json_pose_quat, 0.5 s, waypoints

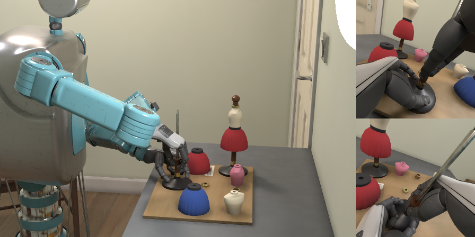R 447 -62 860, 15 22 -96, 83 -56 0, 10, tips 15 34 124, 25 58 125, 6 60 125. L 447 -57 810, 37 -79 -49, -91 -42 -1, 33, tips 18 -14 124, 16 -80 125, 6 -44 73. Base. Camera 453 -1709 1504, 0 96 -29, 100 0 1
{"right": {"position": [0.447, -0.062, 0.860], "rotation": [0.065, -0.875, -0.465, -0.120], "gripper": 0.010, "thumb": [0.015, 0.034, 0.124], "index": [0.025, 0.058, 0.125], "middle": [0.006, 0.060, 0.125]}, "left": {"position": [0.447, -0.057, 0.810], "rotation": [0.268, 0.725, -0.468, 0.428], "gripper": 0.033, "thumb": [0.018, -0.014, 0.124], "index": [0.016, -0.080, 0.125], "middle": [0.006, -0.044, 0.073]}, "base": [0.000, 0.000, 0.000]}

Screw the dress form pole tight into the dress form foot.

{"right": {"position": [0.448, -0.063, 0.858], "rotation": [0.104, -0.654, -0.744, -0.089], "gripper": 0.018, "thumb": [0.015, 0.030, 0.124], "index": [0.025, 0.062, 0.125], "middle": [0.006, 0.063, 0.124]}, "left": {"position": [0.446, -0.056, 0.805], "rotation": [0.267, 0.729, -0.467, 0.423], "gripper": 0.034, "thumb": [0.015, -0.014, 0.124], "index": [0.015, -0.080, 0.125], "middle": [0.006, -0.044, 0.072]}}
